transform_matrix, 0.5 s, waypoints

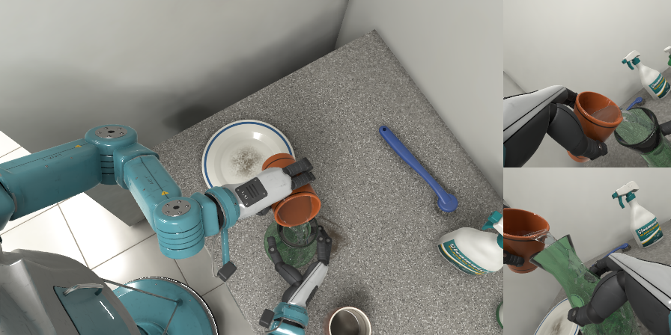R 493 3 125, 15 96 -23, 99 -15 0, 67, tips 15 7 124, 21 86 125, 4 92 125. L 510 59 262, 49 0 -87, -87 -4 -49, 64, tips 15 -5 124, 21 -85 125, 4 -85 125. Camera 350 -88 1082, 14 25 -96, 86 -50 0
right matrix: 0.034 0.988 0.151 0.493 0.231 -0.155 0.961 0.003 0.972 0.002 -0.233 0.125; gripper: 0.067; thumb: 0.015 0.007 0.124; index: 0.021 0.086 0.125; middle: 0.004 0.092 0.125
left matrix: 0.038 -0.868 0.495 0.510 -0.999 -0.043 0.002 0.059 0.020 -0.494 -0.869 0.262; gripper: 0.064; thumb: 0.015 -0.005 0.124; index: 0.021 -0.085 0.125; middle: 0.004 -0.085 0.125

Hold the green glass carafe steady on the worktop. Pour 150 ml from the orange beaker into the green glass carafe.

right matrix: 0.034 0.988 0.151 0.493 0.231 -0.155 0.961 0.004 0.972 0.002 -0.234 0.125; gripper: 0.052; thumb: 0.015 0.030 0.122; index: 0.020 0.072 0.124; middle: 0.004 0.084 0.124
left matrix: 0.039 -0.857 0.514 0.509 -0.996 0.009 0.091 0.057 -0.083 -0.516 -0.853 0.265; gripper: 0.050; thumb: 0.017 -0.029 0.122; index: 0.020 -0.069 0.124; middle: 0.004 -0.077 0.124
